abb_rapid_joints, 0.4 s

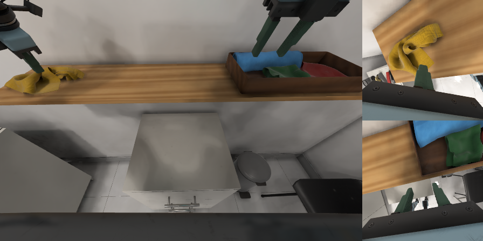R joints 147 41 -85 98 -76 103 59, 495 -205 1220, 27 0 -96, 0 -100 0, 49. L joints 133 55 -83 84 77 -110 -10, 560 451 1146, 18 28 -94, -50 -79 -34, 0. Torso joints 419. Base. Head 0 49. Camera 186 0 1324, 66 0 -75, 0 -100 0
T_ROB_R: MoveAbsJ [147.0,40.6,-84.9,97.9,-75.7,103.5,59.2], vmax, fine, tool0;
T_ROB_R: g_MoveTo 49.3;
T_ROB_L: MoveAbsJ [133.3,55.4,-83.3,83.6,77.1,-110.1,-9.7], vmax, fine, tool0;
T_ROB_L: g_MoveTo 0.0;
Set_torso [419.0];
Set_base [0.0,0.0,0.0];
Set_head [0.1,48.8];

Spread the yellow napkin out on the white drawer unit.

T_ROB_R: MoveAbsJ [146.6,42.6,-84.1,100.5,-75.8,101.8,58.9], vmax, fine, tool0;
T_ROB_L: MoveAbsJ [132.6,55.7,-83.4,83.8,76.6,-109.7,-8.6], vmax, fine, tool0;
T_ROB_L: g_MoveTo 3.7;
Set_base [-0.2,0.0,0.0];
Set_head [0.1,48.7];
